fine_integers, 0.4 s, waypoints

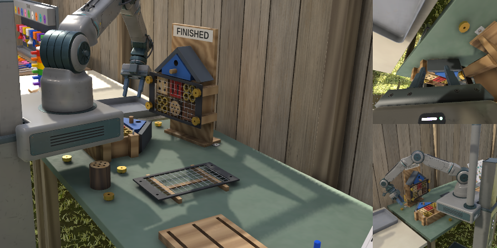R 484 295 134, -44 -33 -84, 59 -81 0, 48. Base. Camera -557 -1234 597, 63 72 -30, 76 -65 3
48408,29516,13412,27083,8810,-8077,4815,0,0,0

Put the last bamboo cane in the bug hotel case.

48179,28288,12049,26601,8776,-8820,4815,3,0,1
